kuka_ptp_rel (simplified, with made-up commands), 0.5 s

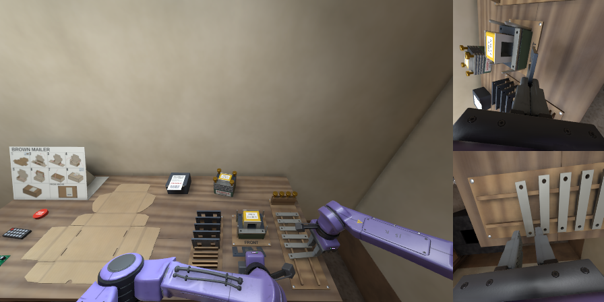R joints 44 92 114 122 55 83 -77, 371 -398 914, 0 0 -100, 100 -8 0, 25. L joints 59 -1 86 110 -30 129 -44, 366 -133 967, 67 -11 -73, -72 13 -68, 6. Torso joints 829. Base. Camera 139 -15 1564, 82 -13 -56, -16 -99 0

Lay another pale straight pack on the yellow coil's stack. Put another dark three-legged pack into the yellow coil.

R: PTP_REL {A1 -0.06, A2 -0.10, A3 -0.10, A4 -0.03, A5 -0.10, A6 -0.12, A7 0.13}
L: PTP_REL {A1 -2.44, A2 -8.81, A3 -19.52, A4 -19.52, A5 -26.24, A6 -1.07, A7 16.13}
L: GRIP(0.0)
SET_torso({t1 0.9})
